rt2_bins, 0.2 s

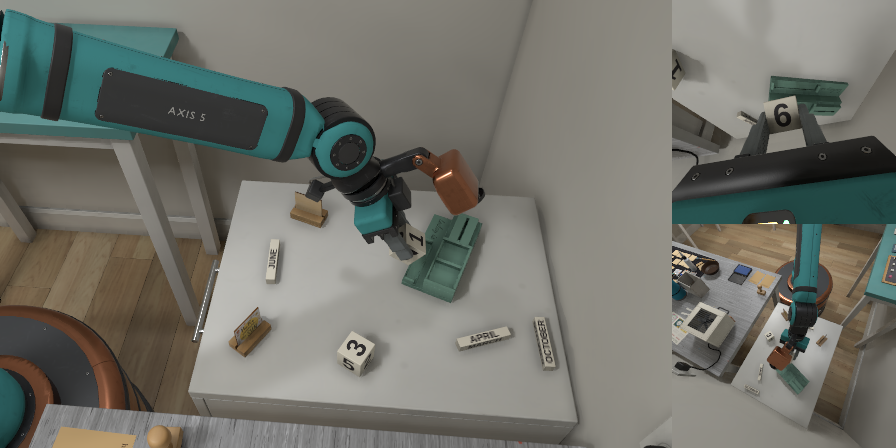R 817 -21 797, 45 -16 -88, 31 95 -1, 39. Camera 587 -503 1475, 16 61 -77, 97 -25 0

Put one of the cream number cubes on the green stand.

0 136 122 127 117 101 112 188
